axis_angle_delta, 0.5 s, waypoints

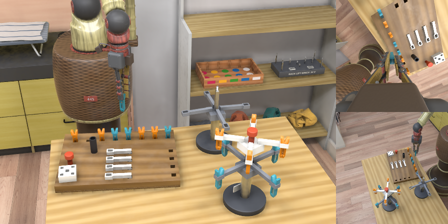R 520 163 217, 1 0 -100, 92 -40 1, 13. Camera 1973 252 1059, -84 5 -54, 6 100 0

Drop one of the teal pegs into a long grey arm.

position: -4.1 19.4 3.3; rotation: 0.05 -0.02 -1.00 28.8; gripper: 1.0
